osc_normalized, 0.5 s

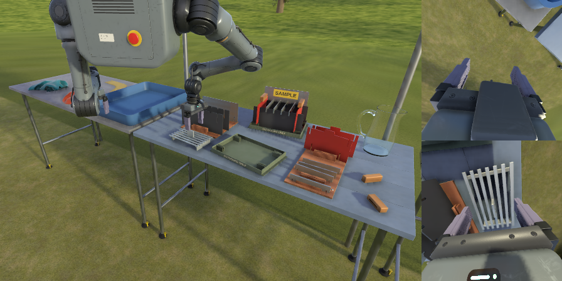R 323 -131 1006, 0 0 -100, -90 44 0, 94. L 321 419 1043, 0 0 -100, 0 -100 0, 94. Base. Camera -898 -452 1592, 86 16 -48, 19 -98 0

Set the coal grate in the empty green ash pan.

[0.075, 0.163, -0.222, -0.009, 0.012, -0.021, 0.06, 0.000, 0.000, 0.000, 0.000, 0.000, 0.000, -1.00, 0.000, 0.000, 0.000]
